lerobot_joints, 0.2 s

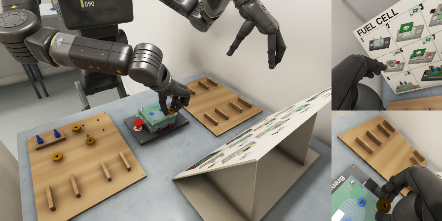R joints 73 12 -81 60 104 -64 -59, 517 36 62, 0 0 -100, -13 99 0, 20, tips 15 27 124, 24 60 126, 6 64 125, -10 41 66, -22 39 60. L joints 66 23 -36 82 25 -101 43, 618 226 235, 0 -1 -100, -94 -33 0, 96, tips 15 12 123, 21 -106 124, 4 -106 125, -13 -107 122, -28 -105 102. Torso joints 356. Base. Camera 889 -249 446, -63 45 -64, 56 83 3
{"right_j1.pos": 73.3, "right_j2.pos": 12.3, "right_j3.pos": -81.4, "right_j4.pos": 59.8, "right_j5.pos": 104.4, "right_j6.pos": -63.9, "right_j7.pos": -59.4, "right_grip.pos": 21, "right_thumb_x.pos": 14.9, "right_thumb_y.pos": 27.1, "right_thumb_z.pos": 124.3, "right_index_x.pos": 24.3, "right_index_y.pos": 60.4, "right_index_z.pos": 126.0, "right_middle_x.pos": 6.1, "right_middle_y.pos": 63.6, "right_middle_z.pos": 125.0, "right_ring_x.pos": -9.6, "right_ring_y.pos": 40.6, "right_ring_z.pos": 65.8, "right_little_x.pos": -21.6, "right_little_y.pos": 38.5, "right_little_z.pos": 59.6, "left_j1.pos": 65.8, "left_j2.pos": 22.9, "left_j3.pos": -35.9, "left_j4.pos": 81.7, "left_j5.pos": 24.5, "left_j6.pos": -100.5, "left_j7.pos": 43.3, "left_grip.pos": 100, "left_thumb_x.pos": 15.1, "left_thumb_y.pos": 12.0, "left_thumb_z.pos": 123.1, "left_index_x.pos": 21.4, "left_index_y.pos": -106.0, "left_index_z.pos": 124.1, "left_middle_x.pos": 3.9, "left_middle_y.pos": -106.1, "left_middle_z.pos": 124.9, "left_ring_x.pos": -13.1, "left_ring_y.pos": -107.1, "left_ring_z.pos": 121.6, "left_little_x.pos": -28.0, "left_little_y.pos": -104.5, "left_little_z.pos": 102.1, "t1.pos": 355.6, "forward.pos": 0.0, "left.pos": 0.0, "turn_left.pos": 0.0}

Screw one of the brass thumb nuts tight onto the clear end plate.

{"right_j1.pos": 74.9, "right_j2.pos": 18.1, "right_j3.pos": -87.1, "right_j4.pos": 73.0, "right_j5.pos": 92.7, "right_j6.pos": -50.0, "right_j7.pos": -27.7, "right_grip.pos": 2, "right_thumb_x.pos": 16.9, "right_thumb_y.pos": 47.1, "right_thumb_z.pos": 118.3, "right_index_x.pos": 22.3, "right_index_y.pos": 54.4, "right_index_z.pos": 123.0, "right_middle_x.pos": 6.1, "right_middle_y.pos": 56.6, "right_middle_z.pos": 122.0, "right_ring_x.pos": -9.6, "right_ring_y.pos": 40.6, "right_ring_z.pos": 62.8, "right_little_x.pos": -20.6, "right_little_y.pos": 39.5, "right_little_z.pos": 56.6, "left_j1.pos": 65.7, "left_j2.pos": 22.9, "left_j3.pos": -35.9, "left_j4.pos": 81.5, "left_j5.pos": 24.5, "left_j6.pos": -100.3, "left_j7.pos": 43.3, "left_grip.pos": 100, "left_thumb_x.pos": 15.2, "left_thumb_y.pos": 11.7, "left_thumb_z.pos": 123.2, "left_index_x.pos": 21.3, "left_index_y.pos": -106.0, "left_index_z.pos": 124.3, "left_middle_x.pos": 3.9, "left_middle_y.pos": -106.1, "left_middle_z.pos": 124.9, "left_ring_x.pos": -13.0, "left_ring_y.pos": -106.2, "left_ring_z.pos": 121.5, "left_little_x.pos": -28.2, "left_little_y.pos": -104.9, "left_little_z.pos": 102.1, "t1.pos": 356.3, "forward.pos": 0.0, "left.pos": -0.1, "turn_left.pos": 0.0}
